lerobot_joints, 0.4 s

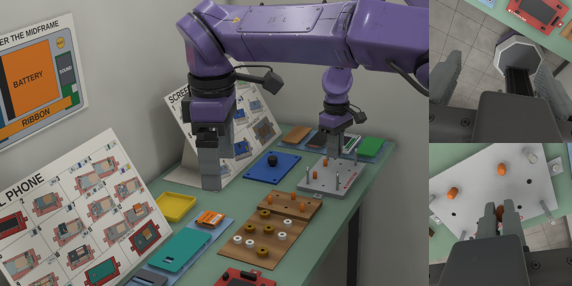R joints 145 31 -22 122 -30 -20 37, 355 -422 74, 1 1 -100, -55 -84 -1, 11. L joints 152 36 33 89 -12 -102 57, 518 277 394, 0 0 -100, 0 -100 0, 94. Torso joints 794. Base. Camera 328 1031 803, 22 -88 -43, -97 -21 -7
{"right_j1.pos": 145.3, "right_j2.pos": 30.8, "right_j3.pos": -21.9, "right_j4.pos": 121.7, "right_j5.pos": -30.3, "right_j6.pos": -19.8, "right_j7.pos": 36.6, "right_grip.pos": 11, "left_j1.pos": 152.0, "left_j2.pos": 35.9, "left_j3.pos": 33.1, "left_j4.pos": 88.8, "left_j5.pos": -12.2, "left_j6.pos": -101.8, "left_j7.pos": 57.2, "left_grip.pos": 100, "t1.pos": 794.2, "forward.pos": 0.0, "left.pos": 0.0, "turn_left.pos": 0.0}

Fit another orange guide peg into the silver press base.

{"right_j1.pos": 143.7, "right_j2.pos": 37.4, "right_j3.pos": -26.3, "right_j4.pos": 117.1, "right_j5.pos": -32.8, "right_j6.pos": -19.3, "right_j7.pos": 31.1, "right_grip.pos": 0, "left_j1.pos": 152.0, "left_j2.pos": 36.0, "left_j3.pos": 33.0, "left_j4.pos": 88.8, "left_j5.pos": -12.3, "left_j6.pos": -101.8, "left_j7.pos": 57.2, "left_grip.pos": 100, "t1.pos": 794.2, "forward.pos": 0.0, "left.pos": 0.0, "turn_left.pos": 0.0}
